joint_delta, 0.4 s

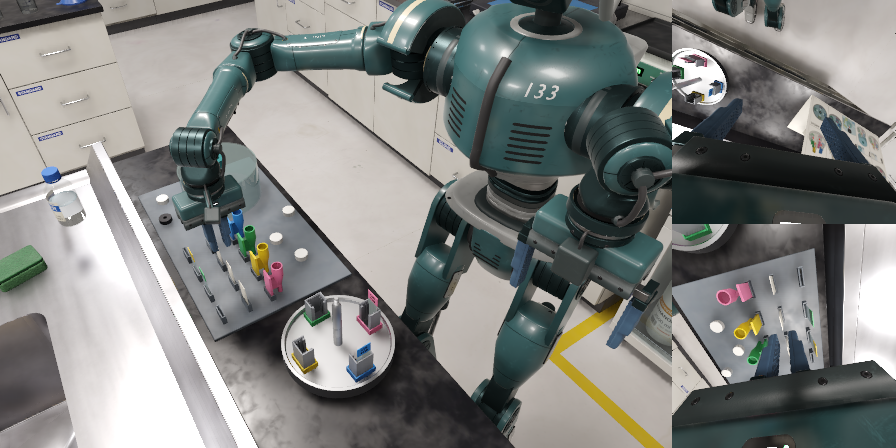R joints 79 58 -84 96 -96 87 -41, 475 -308 132, -1 1 -100, 98 -19 -1, 14. L joints -22 126 40 125 125 -82 52, 334 249 325, 0 0 -100, 0 100 0, 110. Torso joints 466. Base. Camera 771 355 797, -49 -55 -67, -73 68 -3

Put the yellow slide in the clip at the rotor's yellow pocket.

R496500487359508471366500 B500500500
